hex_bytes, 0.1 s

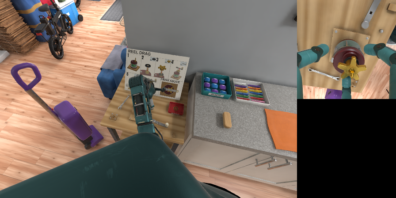R -11 672 465, 0 100 -1, -51 -1 -86, 75, tips 0 -44 152, 38 22 152, -42 24 153. Base. Head 66 54. Camera 807, 0 81 59, 100 0 0

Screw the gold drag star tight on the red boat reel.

80D7E380380080080083580080080080080080080D7F77FD800800800800800
